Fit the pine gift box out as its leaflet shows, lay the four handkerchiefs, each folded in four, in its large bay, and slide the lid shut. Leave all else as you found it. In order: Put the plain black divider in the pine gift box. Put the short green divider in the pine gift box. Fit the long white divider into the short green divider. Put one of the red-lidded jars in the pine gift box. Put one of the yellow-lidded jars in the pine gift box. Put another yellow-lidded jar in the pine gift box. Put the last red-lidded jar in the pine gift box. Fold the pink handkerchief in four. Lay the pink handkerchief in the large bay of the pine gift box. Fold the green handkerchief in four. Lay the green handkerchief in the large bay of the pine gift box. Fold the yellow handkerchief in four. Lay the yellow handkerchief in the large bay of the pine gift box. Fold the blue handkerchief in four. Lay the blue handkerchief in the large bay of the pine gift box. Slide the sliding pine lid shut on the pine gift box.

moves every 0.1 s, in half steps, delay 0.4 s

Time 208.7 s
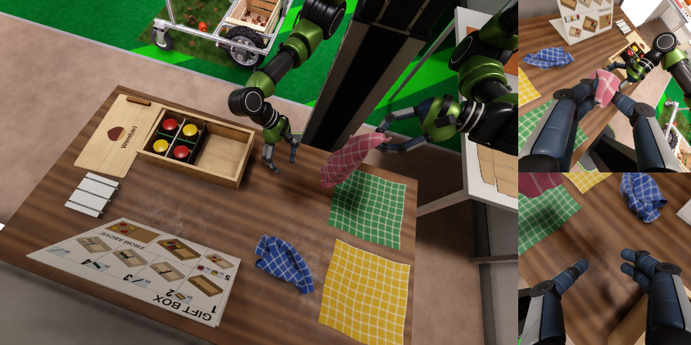C565 R532665332529579446415496448046t500468645i512531647m488531647e553601419 L576609320424564493463465586000t500505646i512493648m488496647e657601386

hold
R496498504500500503500 L496502504
R490498507498500507500 L490508507
R477498514498500513500 L479516509499502499500
R464496520500500520500 L466524513
R450496526501500527500 L456532517496504498500
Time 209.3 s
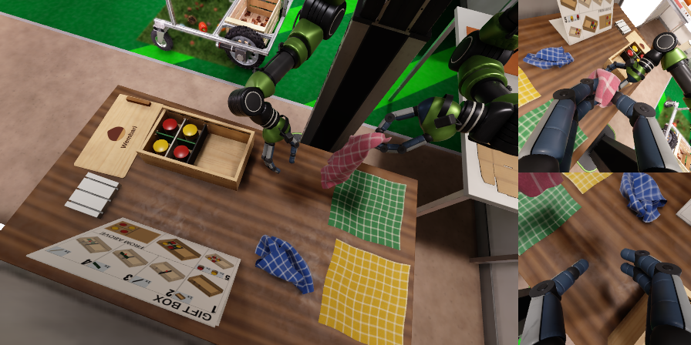C565 R532665332529579446415496448046t500468645i512531647m488531647e553601419 L576609320424564493463465586000t500505646i512493648m488496647e657601386

R440496530499500531500 L447540520496504498500
R437496532499500534500 L446544521497504497500
R436496534499500537500 L443544521497504497500
R436494534499500537500 L443544521497504497500
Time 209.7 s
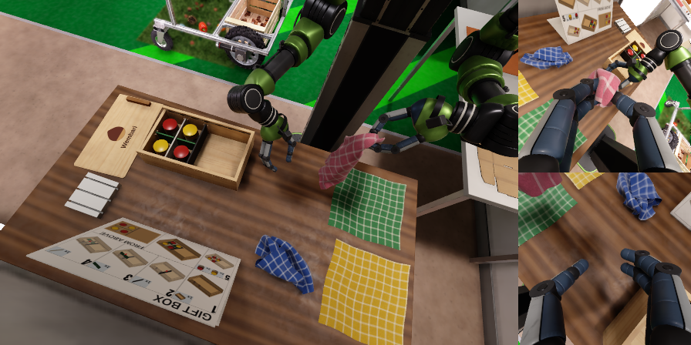C565 R528665333524581446415490448046t500468645i512531647m488531647e554601420 L573611321424565493463466587000t500505646i512493648m488496647e658601386

R436494534501500535500 L441544523497504497500
R440494532503500533500 L441544523497504497500
R445496533504498530500 L441542523497504497500
R452496534505498526500 L444544523496504498500
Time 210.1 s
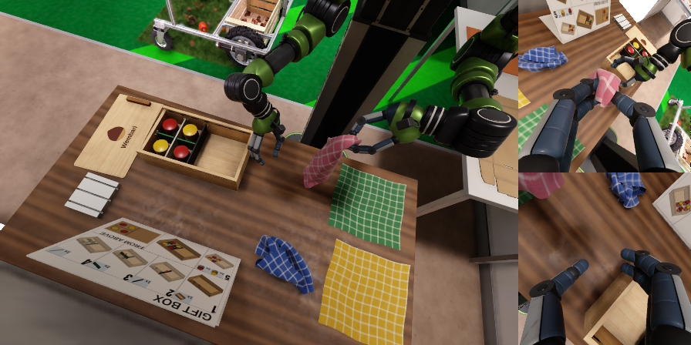C565 R518665338509583445419475448046t500468645i512531647m488531647e556601422 L564619324425566494465468588000t500505646i512493648m488496647e658601384

R455496534507498521500 L444542523496506498500
R458496534508498520500 L444544523496506498500
R460496533508496520500 L444544523497506497500
R461496534508496520500 L444544523497506497500
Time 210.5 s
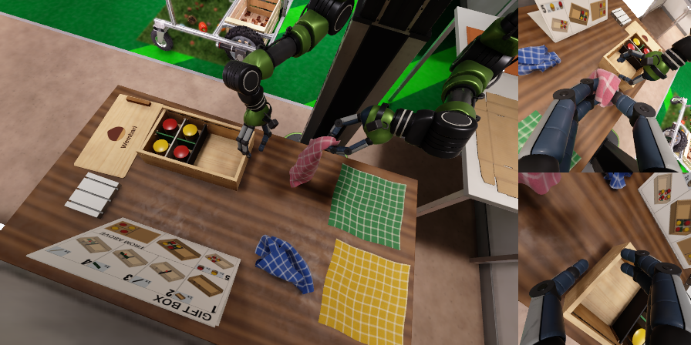C565 R507664344494584446425460447046t500468645i512531647m488531647e559601424 L554626327426567495466470589000t500505646i512493648m488496647e656601381

R461496534508496517500 L444542523
R462496536508496517500 L444542523496506498500
R461496534508498517500 L446544521496506498500
R465496530508498517500 L453544520496506498500
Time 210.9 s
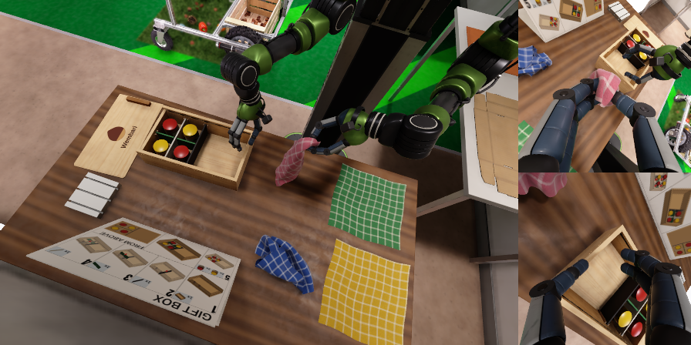C565 R499664349484585449431454444046t500468645i512531647m488531647e560600424 L544634331427568495469472591000t500505646i512493648m488496647e653601377

R471496525505498514500 L464544518496506498500
R483496517504498510500 L478540512497504497500
R493498510 L491538508496504496500
L500534506496504496500
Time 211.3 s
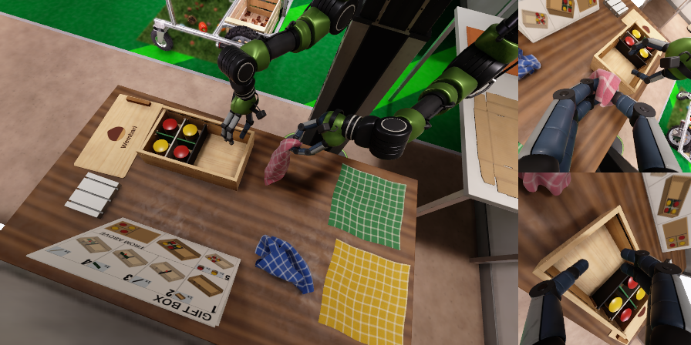C565 R493663355477585453437450440046t500468645i512531647m488531647e562600424 L535641334428569497471474592000t500505646i512494648m488496647e648601373

L506534506494504497500
L508532506494504497500
L508532506494506497500
L511532503
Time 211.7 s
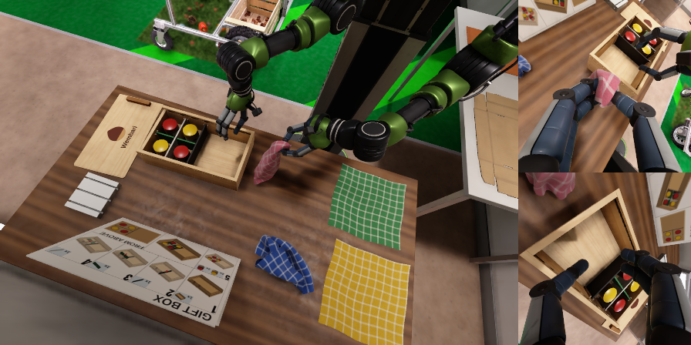C565 R488663358472585455441448438046t500468645i512531647m488531647e562600424 L530649336429570497473477594000t500505646i512494648m488496647e644601371

L516534502496504496500
L520534500496504496500
L524532499496504496500
L527532499496504496500
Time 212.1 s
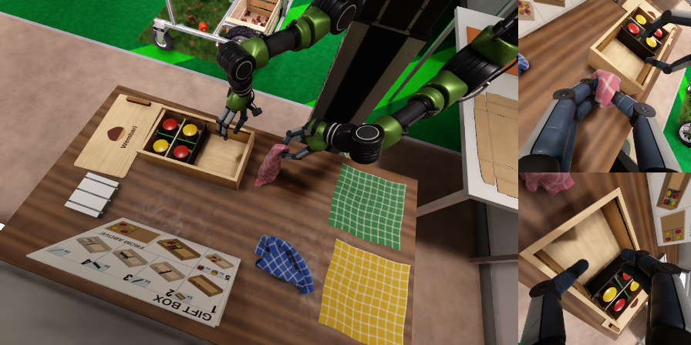C565 R488663358472585455441448438046t500468645i512531647m488531647e562600424 L530654337430571497475480595000t500505646i512494648m488496647e643600370

L528530498496504496500
L528532498496504496500
L526532498496504496500
L526530498497504497500
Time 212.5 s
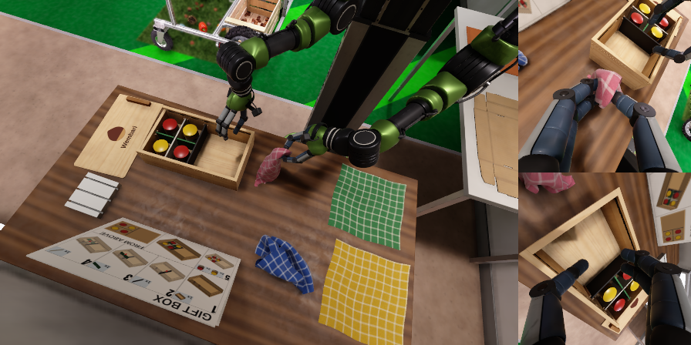C565 R488663358472585455441448438046t500468645i512531647m488531647e562600424 L533660337431573497478483596000t500505646i512494648m488496647e643600370

L526530498497504497500
L528530498496504496500
L528530498496504496500
L528530498496504496500
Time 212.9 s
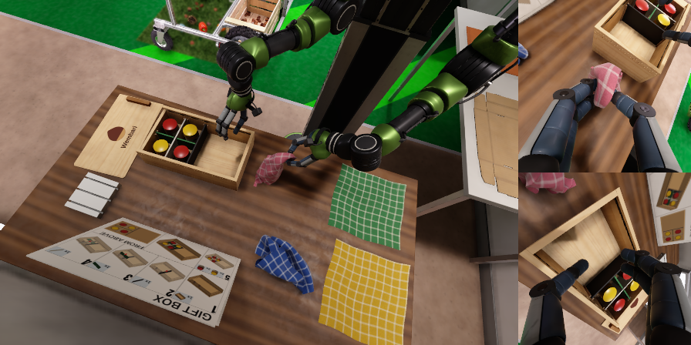C565 R488663358472585455441448438046t500468645i512531647m488531647e562600424 L537665336433574497479485597000t500505646i512494648m488496647e644601370

L528530498496504496500
L528528498496504496500
L530528499497504494500
L531526498
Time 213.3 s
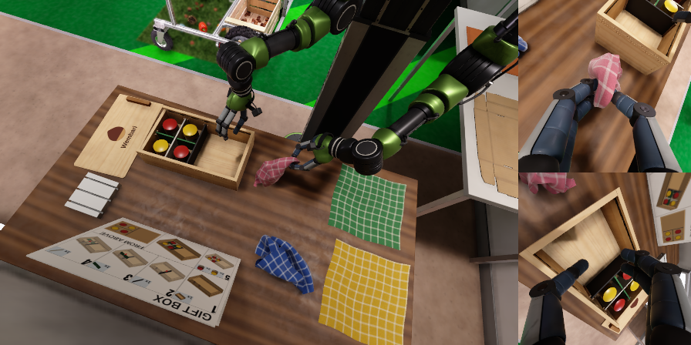C565 R488663358472585455441448438046t500468645i512531647m488531647e562600424 L542671336434576497481488597000t500505646i512494648m488496647e645601371

L533524499499504496500
L533524499497504497500
L533524499496504496500
L534526498496504496500
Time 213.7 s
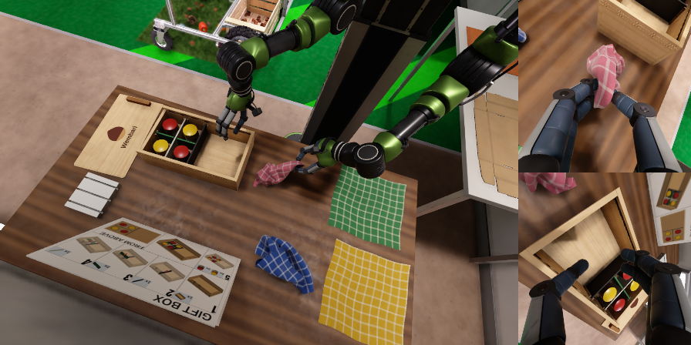C565 R488663358472585455441448438046t500468645i512531647m488531647e562600424 L546676335436577497483490598000t500505646i512494648m488496647e646601371

L534526498496504496500
L534526498496504496500
L533524499
L533524499499504496500
